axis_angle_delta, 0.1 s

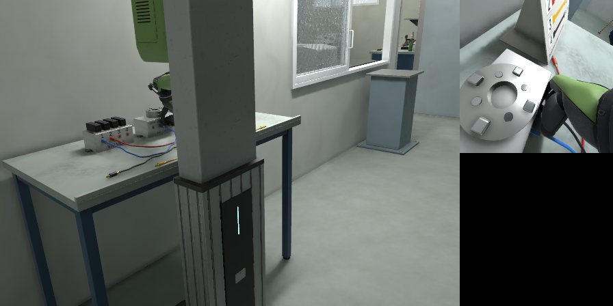R 597 -383 893, 15 36 -92, -4 -93 -37, 1, tips 18 37 105, 18 61 106, 6 44 66, -10 40 61. Base. Camera -801 720 1343, 64 -70 -32, -75 -66 -4

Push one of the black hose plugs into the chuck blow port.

position: -1.8 0.5 2.5; rotation: -0.91 -0.33 -0.25 2.0; gripper: 0.0; thumb: 0.0 -0.1 0.0; index: 0.1 -0.3 -0.2; middle: 0.0 0.0 -0.1; ring: 0.0 0.0 -0.2
base: 0.0 0.0 0.0
